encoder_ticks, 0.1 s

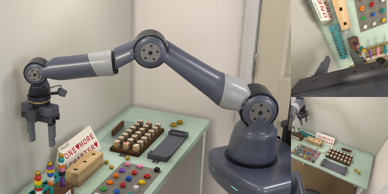R joints 24 67 31 0 83 -63, 654 -269 181, 0 0 -100, -62 78 1, 65. Torso joints 532. Base. Camera 940 1095 836, -40 -85 -35, -91 42 2
2326,2807,2397,2049,2990,1332,65,532,0,0,2048

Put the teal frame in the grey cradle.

2321,2857,2384,2052,2950,1331,65,532,0,0,2048
